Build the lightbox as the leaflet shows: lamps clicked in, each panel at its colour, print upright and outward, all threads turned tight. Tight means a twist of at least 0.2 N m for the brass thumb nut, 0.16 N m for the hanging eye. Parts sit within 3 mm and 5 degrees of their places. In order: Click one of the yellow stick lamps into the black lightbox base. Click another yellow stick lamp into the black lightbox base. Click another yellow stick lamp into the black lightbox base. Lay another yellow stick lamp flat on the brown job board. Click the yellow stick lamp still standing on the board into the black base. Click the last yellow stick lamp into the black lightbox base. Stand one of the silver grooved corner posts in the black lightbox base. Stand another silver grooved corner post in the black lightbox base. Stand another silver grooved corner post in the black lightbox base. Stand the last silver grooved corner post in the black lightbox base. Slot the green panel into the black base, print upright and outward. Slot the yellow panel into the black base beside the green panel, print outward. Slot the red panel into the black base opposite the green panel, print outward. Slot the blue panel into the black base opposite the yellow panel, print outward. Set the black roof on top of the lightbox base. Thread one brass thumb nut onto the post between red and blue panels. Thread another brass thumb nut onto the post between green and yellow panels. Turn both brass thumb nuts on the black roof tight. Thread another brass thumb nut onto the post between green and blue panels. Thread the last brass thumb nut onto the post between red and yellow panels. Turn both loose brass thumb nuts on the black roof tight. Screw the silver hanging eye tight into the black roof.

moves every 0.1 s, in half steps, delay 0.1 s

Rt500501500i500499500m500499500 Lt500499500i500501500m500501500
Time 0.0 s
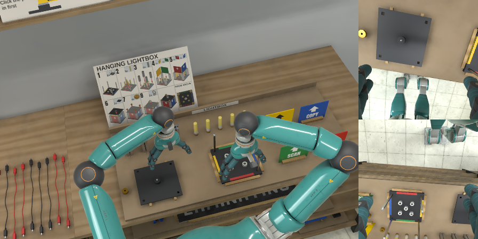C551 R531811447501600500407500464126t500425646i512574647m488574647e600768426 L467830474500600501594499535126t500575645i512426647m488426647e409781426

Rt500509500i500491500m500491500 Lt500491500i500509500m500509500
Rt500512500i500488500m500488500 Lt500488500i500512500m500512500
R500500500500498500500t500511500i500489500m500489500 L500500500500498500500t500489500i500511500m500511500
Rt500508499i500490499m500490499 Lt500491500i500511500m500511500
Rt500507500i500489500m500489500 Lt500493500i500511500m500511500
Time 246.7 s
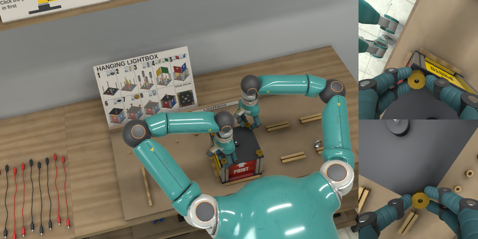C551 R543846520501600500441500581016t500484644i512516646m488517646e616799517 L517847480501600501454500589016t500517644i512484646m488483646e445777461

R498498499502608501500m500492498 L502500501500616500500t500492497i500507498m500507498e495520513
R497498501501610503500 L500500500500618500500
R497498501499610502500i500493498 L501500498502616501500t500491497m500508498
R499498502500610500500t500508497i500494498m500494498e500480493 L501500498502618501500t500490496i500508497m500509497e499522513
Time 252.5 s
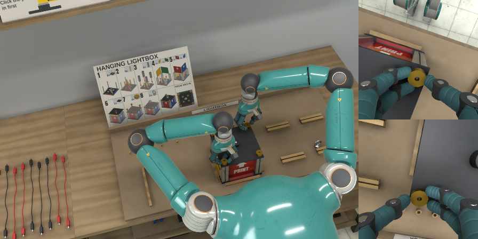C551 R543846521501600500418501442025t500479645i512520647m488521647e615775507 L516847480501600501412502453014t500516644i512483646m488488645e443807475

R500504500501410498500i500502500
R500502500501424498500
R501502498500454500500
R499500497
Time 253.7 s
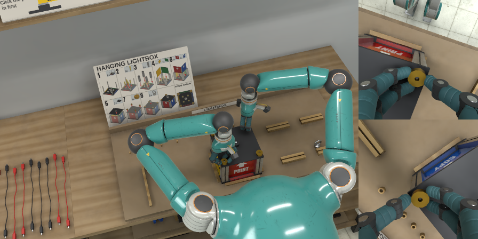C551 R543846521501600500468500405019t500482645i512519647m488517647e615779509 L516847480501600501412502453014t500516644i512483646m488488645e443807475

R501500498499508502500t500503499i500496499m500497499
R504500498499522502500t500512495i500488497m500490496
R504500498500536500500t500517492i500483495m500485494e500488493
R501500498500540500500i500485495 Li500522490m500511495
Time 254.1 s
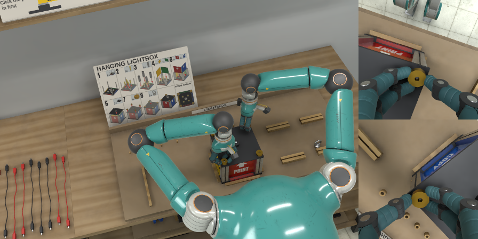C551 R543846521500600500454500411016t500484645i512517646m488517647e616778508 L516847480501600501412502453013t500516644i512483646m488488645e443807475

R501498498500534500500t500518491i500485494m500484493
R501498498500522500500t500521490i500483494m500482493
Rt500523488i500481493m500480492
hold
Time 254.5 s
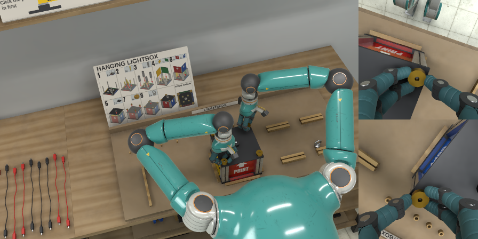C551 R543846521501600500440500420016t500484645i512516646m488516646e615777508 L516847480501600501412502453014t500516644i512483646m488488645e443807475

Ri500482493
hold
hold
R502498497
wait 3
R499498497500518500500
R499498497500534500500
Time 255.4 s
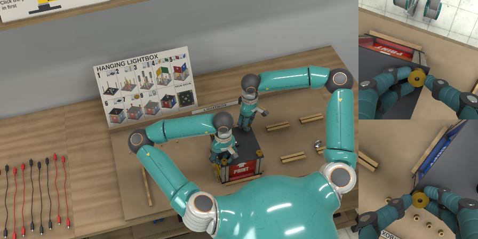C551 R543846521500600500439500421015t500484645i512516646m488517647e616777508 L516847480501600501412502453013t500516644i512483646m488488645e443807475

R499498497500536500500
R500498500502530501500t500523488i500486494m500478491
R499498502502520501500
hold
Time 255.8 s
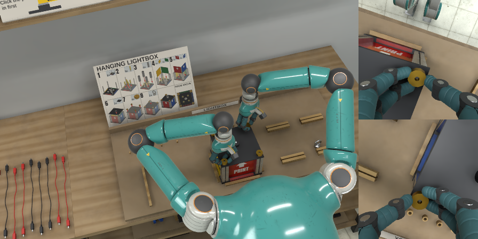C551 R543846520500600500422500437014t500484645i512513646m488518647e616776507 L516847480501600501412502453013t500516644i512483646m488488645e443807475

hold
Rt500517492i500490496m500482493 Lt500484493i500517493m500508497
Rt500506498i500497499m500494498 Lt500494498i500506498m500503499
Rt500499500i500501500m500501500 Lt500501500i500499500m500499500
R499498502t500498500i500502500m500502500 Lt500502500i500498500m500498500
Rt500497500i500503500m500503500 Lt500503500i500497500m500497500
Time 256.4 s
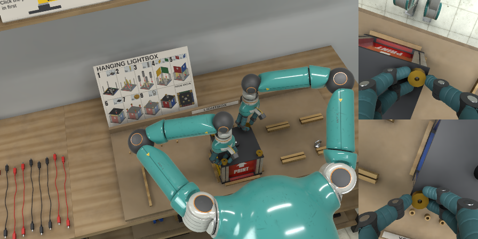C551 R543846520500600500421500438018t500482645i512515646m488520647e616776507 L516846480501600501412502453018t500518645i512480647m488485646e443807475

Rt500496500i500504500m500504500 Lt500504500i500496500m500497500
Rt500487500i500514500m500510500 Lt500508500i500494500m500491500
R500496500t500489500i500514500m500509499 L500498500t500506500i500496500m500490500
R505478499500494500500i500511500 L497480501500498500500m500492500
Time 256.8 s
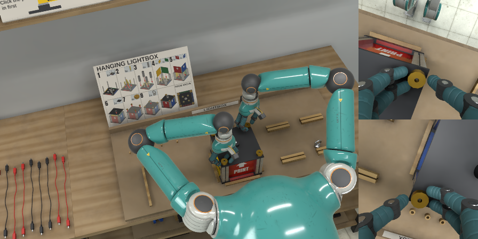C551 R543846520500600500421500438037t500472645i512525646m488527647e616775507 L516846479501600501412501453031t500524645i512476647m488478646e443807476

R513462498500486500500 L486464503500492500500m500497500
R533470496500462500500i500501500 L452468513500472500500
R550490495501438498500t500499500e550506495 L419482526500452500500t500501501
R561508495501424498500e559514495 L400490531499440502500
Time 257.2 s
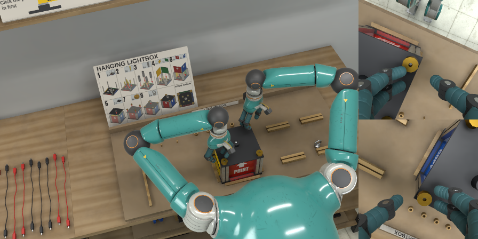C551 R550840520500600500441500420044t500470645i512530646m488530646e623775505 L507840482501600501422502437034t500526645i512475647m488475646e436804468

R564518494498420499500e561522495 L394490532499436502500
R566524495498422499500 L394488532500436500500
R564522494501422498500 L394488532500436500500e454492421
R562522493501420498500 L394488532500438500500
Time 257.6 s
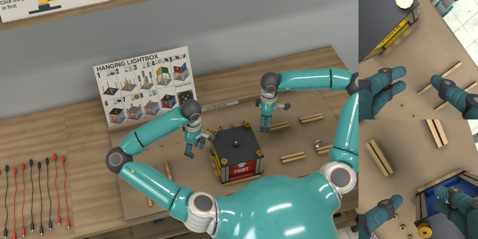C551 R564845518501600500495500400044t500469645i512530646m488530646e636780504 L484838489501600501460501408035t500526646i512475647m488475646e424803451

R564524494499420497500 L394490532499438502500
R566526495498422499500 L400492531501440503500
R566526495498420499500 L406490528501444503500
R564524494501420498500e557522471 L427492521502458501500
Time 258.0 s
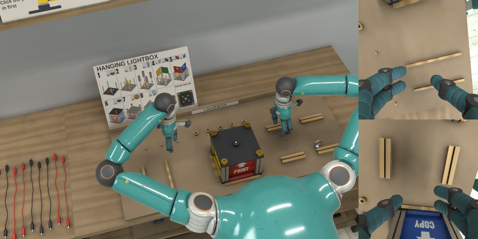C551 R578850517501600500552500414044t500469645i512530646m488530646e650787500 L462836496501600501504501400035t500526646i512475647m488475646e419803440

R564524494501422498500e555520467 L449496516502470501500
R564524494500422500500e554524465 L474498508501484503500
R564524494498420499500e553522462
R564524494499420497500 L502500501500500500500
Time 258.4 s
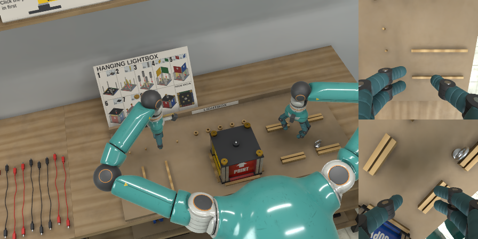C551 R591855516501600501590500457044t500469645i512530646m488530646e662792492 L455835498500600501518501402035t500526646i512475647m488475646e418803438

R564524494499420497500
R564524494501422498500
R566524495500420500500
R564524494498422499500
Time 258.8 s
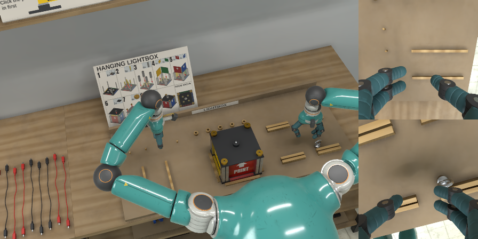C551 R605861514501600501599499515044t500469645i512530646m488530646e672797482 L455835498501600501518501402035t500526646i512475647m488475646e418803438

R559524495499428497500
R544524496501444498500
R527524498500464500500
R513516498500482500500
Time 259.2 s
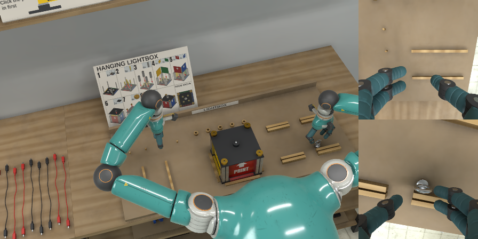C551 R615866513501600501585499553044t500469645i512530646m488530646e677799473 L456835498500600501518501402035t500526646i512475647m488475646e418803438

hold
hold
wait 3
R499500502
hold
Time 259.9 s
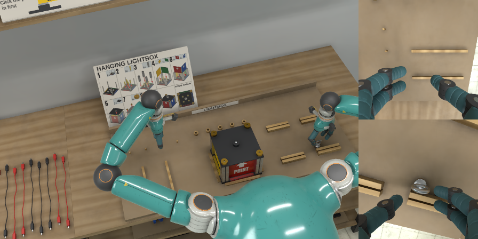C551 R615867513501600501583499556044t500469645i512530646m488530646e677799473 L456835498500600501518501402035t500526646i512475647m488475646e418803438

hold
hold
R500512504498500499500t500501500i500499500m500499500
R499524509t500505499i500496499m500496499
R500528507t500502500i500499500m500499500
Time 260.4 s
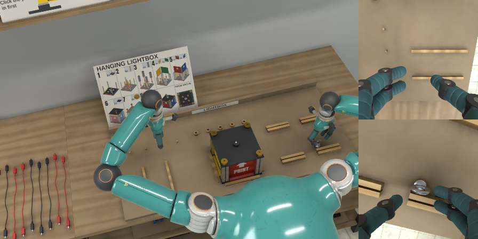C551 R615868514501600500583499556044t500469645i512530646m488530646e677799475 L456835498500600501518501402035t500526646i512475647m488475646e418803438

R501528503t500505499i500496499m500496499
R500528500t500499501i500501501m500500501
R500528500t500498501
R500526500
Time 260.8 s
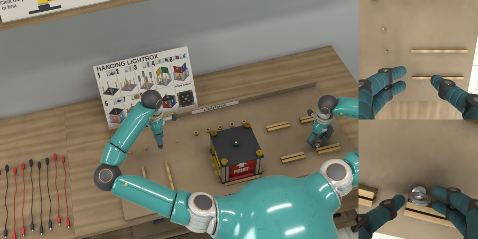C551 R615874515501600500583499556038t500472645i512528646m488527646e676800476 L456835498500600501518501402035t500526646i512475647m488475646e418803438

R500524500
R500516500
hold
hold
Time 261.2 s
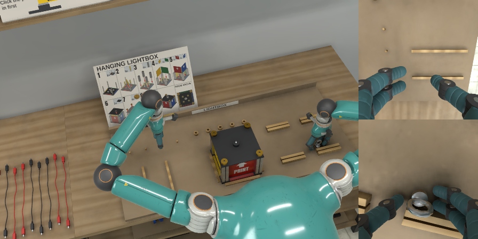C551 R615878515501600500583499556041t500471646i512529647m488528647e676801477 L456835498500600501518501402035t500526646i512475647m488475646e418803438

Rt500505500i500494500m500494500
hold
hold
Rt500506500i500494500m500494500
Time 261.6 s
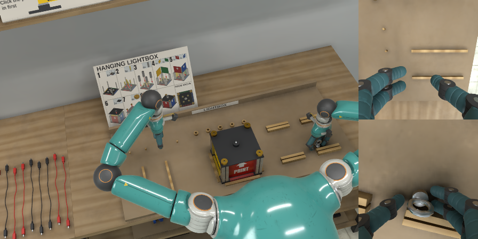C551 R615878515501600500583499556034t500473646i512524647m488523647e676801477 L455835498500600501518501402035t500526646i512475647m488475646e418803438

Rt500506500i500494500m500494500
R502502501i500494500m500494500
Rt500507500i500494500m500494500
Rt500507500i500494500m500494500
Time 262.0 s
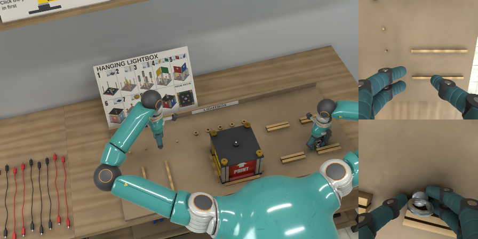C551 R615878515501600500583499556024t500476646i512518647m488517647e676801477 L455835498500600501518501402035t500526646i512475647m488475646e418803438

Rt500507499i500494499m500494499
Rt500508499i500494500m500494500
Rt500503499i500497500m500499500
Rt500506498i500498499m500497499
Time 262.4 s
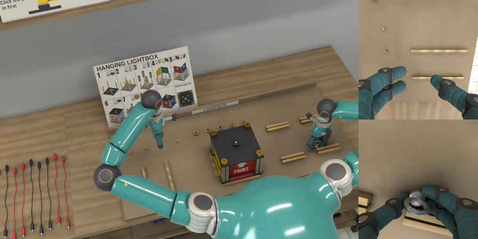C551 R615878515501600500583499556017t500479647i512513647m488513647e676801477 L455835498500600501518501402035t500526646i512475647m488475646e418803438

Rt500508497i500497498m500496498
hold
Rt500508498i500496499
hold
R502498501
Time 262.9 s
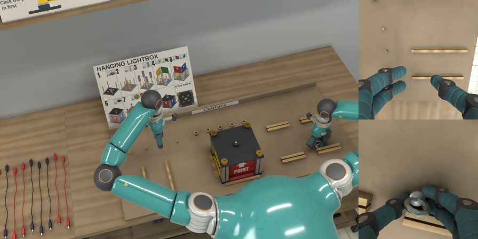C551 R615878515501600500583499556016t500480646i512513647m488513647e676801477 L455835498500600501518501402035t500526646i512475647m488475646e418803438

R502490501
R491474499500490500500
R474456496500478500500i500495498m500495498
R451450492500460500500e479486527
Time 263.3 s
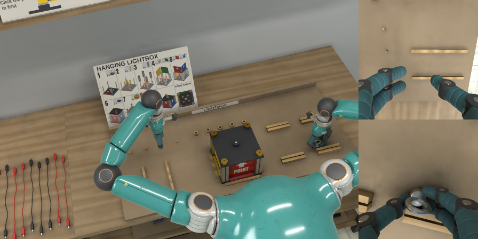C551 R614875515501600500580499560016t500481646i512514647m488513647e675800478 L456835498500600501518501402035t500526646i512475647m488475646e418803438

R428452487500440500500e463478546
R413454485498426499500
R410456483498422499500
R410458483499422502500
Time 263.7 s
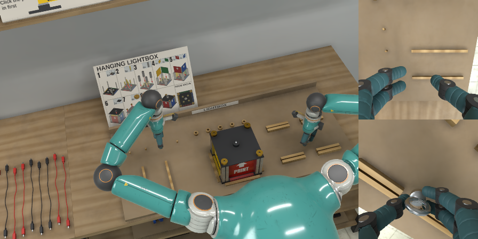C551 R598864512501600500545499589016t500481646i512514647m488513647e666795489 L456835498500600501518501402035t500526646i512475647m488475646e418803438

R411458484499424502500
R411458484499424502500e428472550
R410456486499424502500
R409456485499424502500
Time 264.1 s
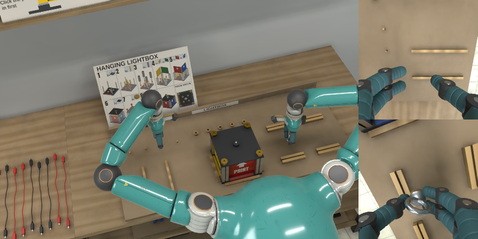C551 R579855509500600500489500599016t500481646i512514647m488513647e651790501 L456835498500600501518501402035t500526646i512475647m488475646e418803438

R410458483500424500500
R411460484500424500500e414480535
R411462484499424502500e416480527
R411466484501424503500e414486523
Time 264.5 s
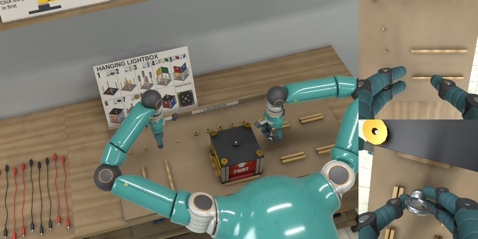C551 R560846506501600500437500578016t500481646i512514647m488513647e632786508 L456835498500600501518501402035t500526646i512475647m488475646e418803438

R411470484501424503500e410494521
R410472486501424503500e411498517
R415474486502426501500e414500511
R428478487502436501500e424500506
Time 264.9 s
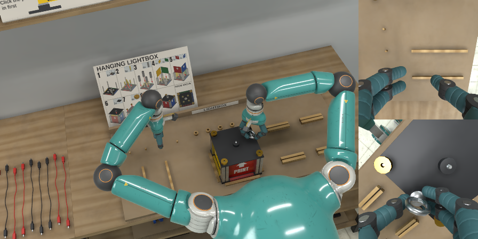C551 R541840503499600500405499532016t500481646i512514647m488513647e613785512 L456835498500600501518501402035t500526646i512475647m488475646e418803438

R445482490502452501500
R466490494500472500500
R488498497500488500500
hold
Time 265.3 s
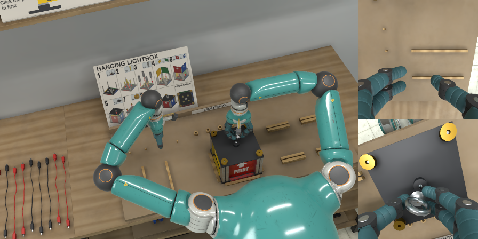C551 R530836501500600500400500502016t500481646i512514647m488513647e604785513 L456835498500600501518501402035t500526646i512475647m488475646e418803438

hold
hold
R499504497
R497508493
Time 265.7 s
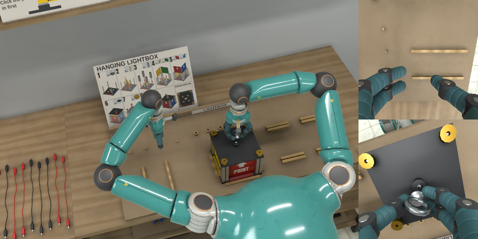C551 R530836501499600500400499501016t500481646i512514647m488513647e604785513 L456835498500600501518501402035t500526646i512475647m488475646e418803438

R497510493
R498512496
R499516497
R498516499
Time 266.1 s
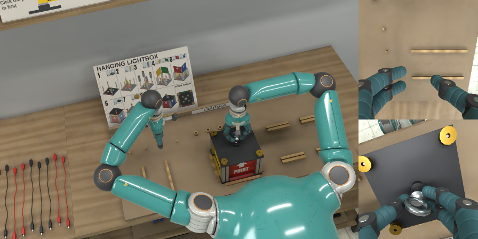C551 R530839500499600500400499501016t500481646i512514647m488513647e604786513 L456835498500600501518501402035t500526646i512475647m488475646e418803438

R500514500i500494498
R500512500
R500508500
hold
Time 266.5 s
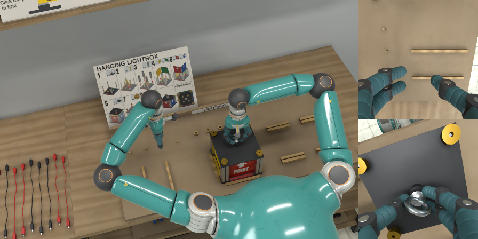C551 R530842499499600500400499501016t500481646i512513647m488513647e603788514 L456835498500600501518501402035t500526646i512475647m488475646e418803438

hold
R503500499500522500500
R505500499499548497500e504484493
R504500498499578497500
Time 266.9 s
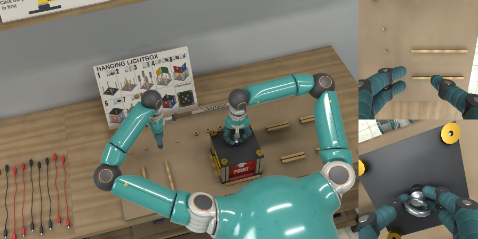C551 R530842499499600500401499512016t500481646i512514647m488513647e604786513 L455835498500600501518501402035t500526646i512475647m488475646e418803438

R504500498500600500500e503474488
R502500497499610502500
R502500497499612502500e503468483
R501500498498612499500
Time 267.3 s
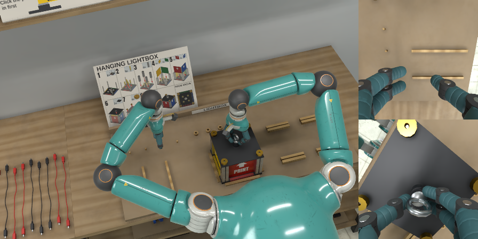C551 R530842499500600501434499575016t500482646i512514647m488514647e604781510 L455835499500600501518501402035t500526646i512475647m488475646e418803438

R499500497498612499500e497468482
R499500497500612500500
R499500497500614500500e496468479
R499500497500612500500
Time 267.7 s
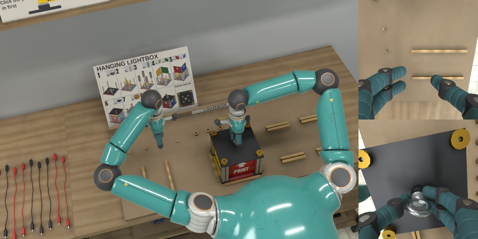C551 R530842499500600501511499599016t500482646i512514647m488514647e603774507 L456835499500600501518501402035t500526646i512475647m488475646e418803438

R498500499499612502500
R498500499499612502500e496486491
R498500499500614500500e497496498
R497500501500612500500
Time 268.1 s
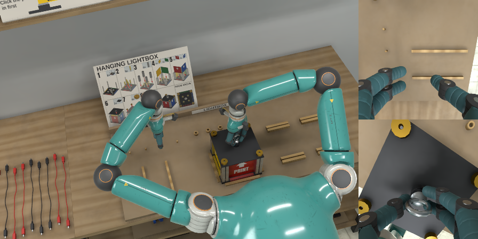C551 R530842499501600501581499559016t500482646i512514647m488514647e603771504 L456835498500600501518501402035t500526646i512475647m488475646e418803438

R497500501499612502500t500504499i500493497m500493498e498498499
R497500501499612502500m500494498e500500500
R499500502499612502500m500493498e500506504
R497500501500610500500e499502502
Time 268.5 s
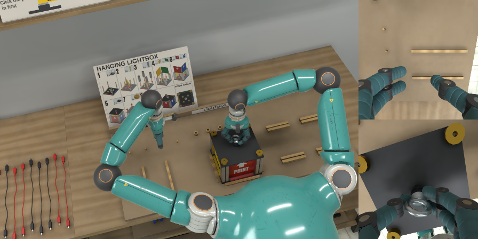C551 R530842499501600500598499480015t500481646i512513647m488514647e603771504 L456835498500600501518501402035t500526646i512475647m488475646e418803438

R498500503500612500500t500505498i500494498e499502502
R498500503500614500500
R498500503500612500500e501498498
R501500503500612500500e503504502
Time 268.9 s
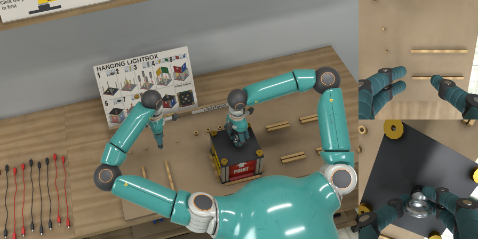C551 R530842499501600500551499414015t500481646i512514647m488514647e602770504 L456835498500600501518501402035t500526646i512475647m488475646e418803438

R501500503501612503500e504502500
R501498503502612501500e503502502
R502498504500612500500e502500501
R502500504500612500500e502500501
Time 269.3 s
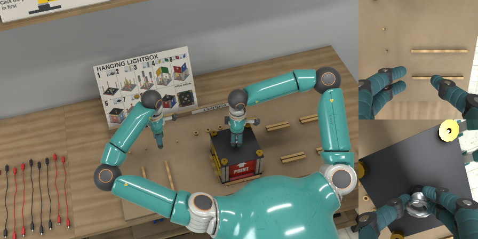C551 R530842499501600500472500404015t500481646i512514647m488514647e603771504 L456835498500600501518501402035t500526646i512475647m488475646e418803438

R503500502500612500500
R503500502500602500500
R502500501500590500500 L500500500
R502500501500554500500
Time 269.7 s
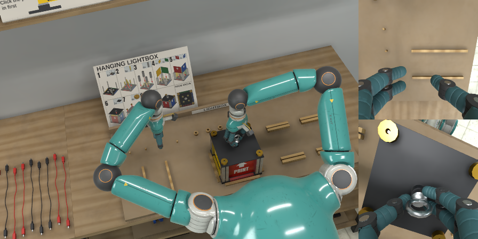C551 R530843499501600500412501452015t500482646i512514647m488514647e603767502 L455835498500600501518501402035t500526646i512475647m488475646e418803438

hold
R503500502500504500500
hold
hold
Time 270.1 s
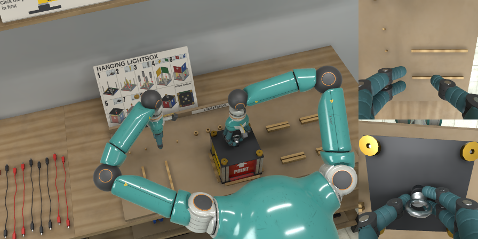C551 R530843499500600500406500467015t500482646i512514647m488514647e603767501 L455835498500600501518501402035t500526646i512475647m488475646e418803438

R503500502500488500500t500503499i500495498m500495498
R503500502500472500500t500501500i500498500m500498500
R502500504500446500500t500499500i500501500m500501500
R501500503501420498500t500498500i500502500m500502500
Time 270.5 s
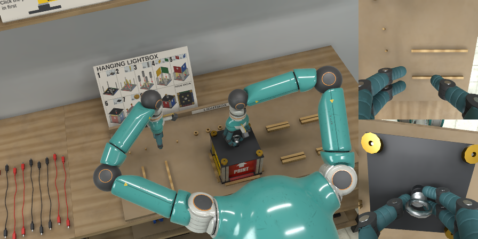C551 R530843499500600500411500454016t500481646i512515647m488514647e603769503 L455835498500600501518501402035t500526646i512475647m488475646e418803438

R502500501501402498500t500496500i500503500m500504500
R500500500500390500500t500495500i500503499m500504500
R499500502500386500500t500497500i500506499m500507499e503528518
R499500502500384500500i500505499
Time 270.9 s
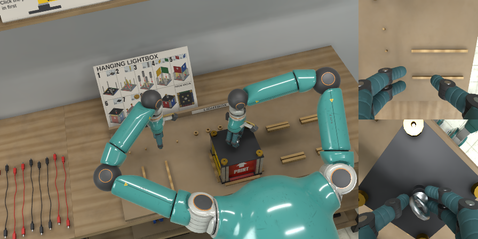C551 R530843500501600500465500406024t500477646i512518647m488518648e603775507 L456835498500600501518501402035t500526646i512475647m488475646e418803438

R497500501500384500500i500503500m500503499
R498500499500384500500
R498500499502386501500e496526514
R498500499502384501500
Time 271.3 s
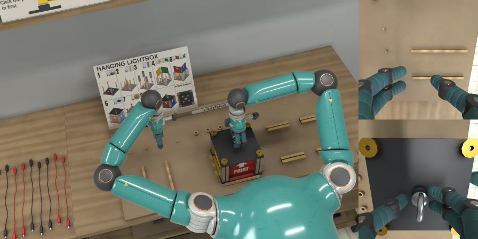C551 R530842500501600500548500413029t500477646i512522647m488522646e603782511 L455835498500600501518501402035t500526646i512475647m488475646e418803438

R498500496500384500500
R499502497501384498500e496524511
R499500497501384498500
R499500497500384500500
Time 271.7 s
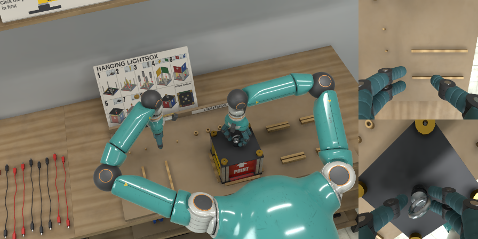C551 R530842499501600501598499480029t500477646i512522647m488522646e602787513 L455835498500600501518501402035t500526646i512475647m488475646e418803438

R501502498500384500500
R501500498500386500500e498522508
R501500498500386500500
R501500498500384500500
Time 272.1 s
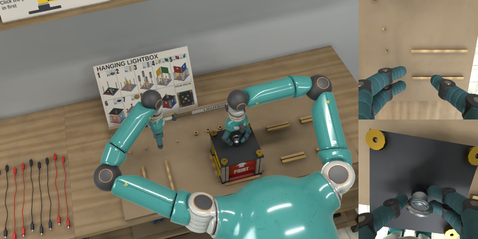C551 R530842499500600501579499561029t500477646i512522647m488522646e602793516 L455835498500600501518501402035t500526646i512475647m488475646e418803438

R501500498500384500500
R503500499500384500500e500522507
R503500499500384500500
R502500501500384500500
